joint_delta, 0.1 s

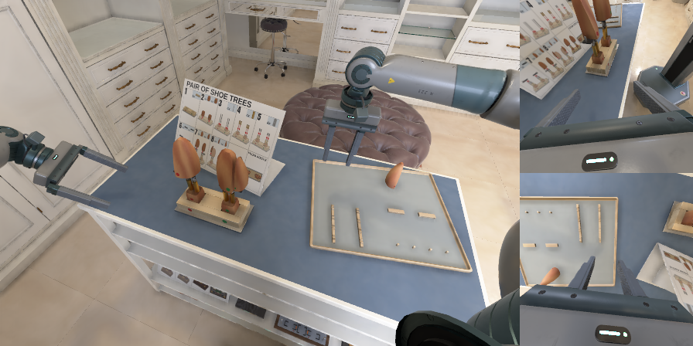R joints 87 65 -87 107 -90 90 -100, 554 -409 198, -1 2 -100, 61 79 1, 54. L joints 76 29 -90 36 138 -90 73, 721 220 134, -24 -75 -62, -95 30 0, 128. Torso joints 814. Base. Head -19 46. Camera 133 -27 680, 65 -23 -72, -33 -95 0

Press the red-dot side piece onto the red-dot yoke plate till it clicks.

R508540473465498481590500 L502501500502500500502500 T498 B500500500
